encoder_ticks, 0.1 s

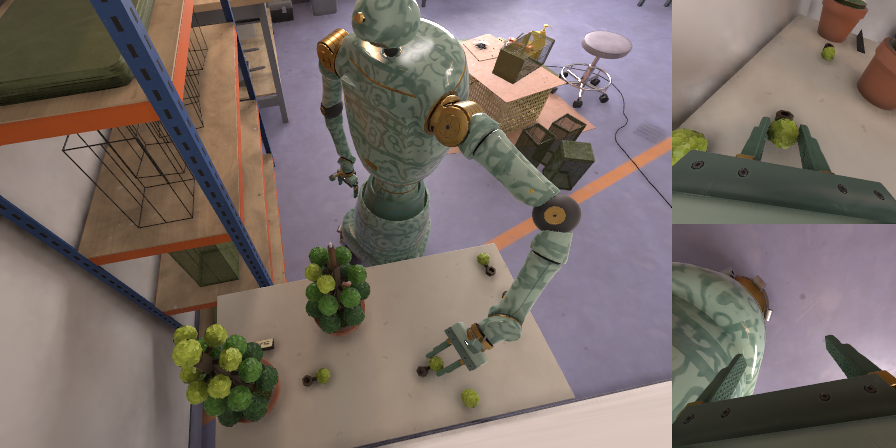R joints 2 25 -81 43 -15 -20 -73, 27 -284 341, 0 1 -100, -1 -100 -1, 110. L joints 33 84 -70 75 20 31 -138, 469 581 743, 79 -23 -57, -29 -96 -1, 39. Torso joints 246. Base. Camera 760 583 1715, -33 -45 -83, -76 65 -5
2073,2329,1124,2532,1877,1823,1214,110,2419,3008,1257,2897,2273,2401,477,39,246,0,0,2048

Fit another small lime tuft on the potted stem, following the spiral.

2073,2329,1124,2532,1877,1823,1214,110,2395,2994,1257,2875,2296,2426,436,36,246,0,0,2048
